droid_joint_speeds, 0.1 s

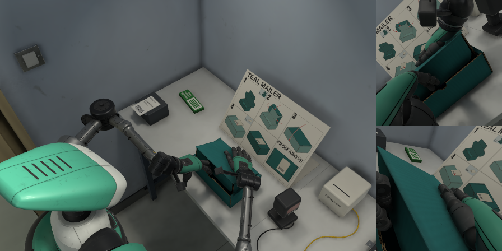R joints 73 35 -66 83 84 -49 3, 603 -26 900, -7 33 -94, 76 62 16, 29, tips 57 104 74, 26 143 97, 5 153 102, -18 145 98, -39 122 87. L joints 93 36 -87 126 42 -87 84, 463 13 945, 13 -2 -99, -99 10 -13, 96, tips 15 12 123, 24 -106 124, 6 -103 126, -10 -40 66, -21 -39 60. Torso joints 222. Base. Camera 59 -548 2030, 37 55 -75, 79 -61 -5

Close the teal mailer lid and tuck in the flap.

[0.01, -0.01, -0.01, 0.00, -0.04, 0.01, 0.00, 0.71, 0.000, 0.000, 0.000, 0.000, 0.000, 0.000, 0.000, 0.000, 0.000, 0.000, 0.000, 0.000, 0.000, 0.000, 0.000, -0.01, 0.04, -0.01, 0.07, -0.08, 0.04, 0.02, 0.00, 0.000, 0.000, 0.000, 0.000, 0.000, 0.000, 0.000, 0.000, 0.000, 0.000, 0.000, 0.000, 0.000, 0.000, 0.000, 0.000, 0.000, 0.000, 0.00]
